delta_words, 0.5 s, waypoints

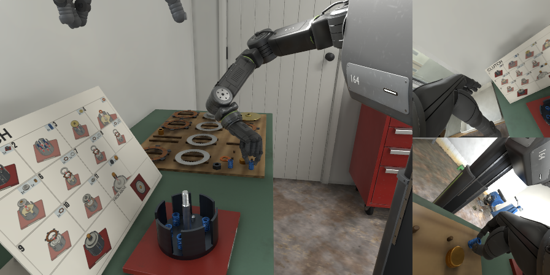R 118 375 715, 2 97 -24, 78 -17 -61, 4, tips 13 28 104, 14 52 105, 6 38 54, -8 35 48, -18 34 44. L -77 -10 300, 0 100 0, 100 0 5, 81, tips 13 10 103, 18 -89 104, 3 -90 105, -11 -90 102, -24 -88 86. Base. Camera 410, -1 38 92, 100 3 0

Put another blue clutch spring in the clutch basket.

R left 3 up 25 near 5 cw 1 close 4t501506498i500494498m500499501r500500499l500500500 L right 0 tipaway 0 B500500500
